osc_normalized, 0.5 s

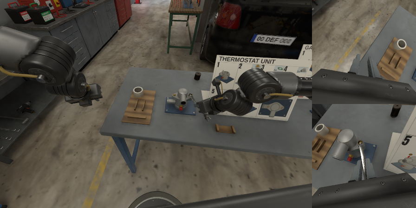R 511 -267 971, 65 19 -73, 28 -96 0, 12. L 539 216 1039, 54 9 -84, 16 -99 0, 23. Base. Head -7 48. Camera 128 -10 1430, 66 -8 -74, -12 -99 0

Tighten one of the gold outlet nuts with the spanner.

[-0.007, 0.005, 0.034, -0.060, 0.199, 0.003, 0.99, 0.000, 0.000, 0.000, 0.000, 0.000, 0.000, 0.59, 0.000, 0.000, 0.000, 0.000, 0.000]
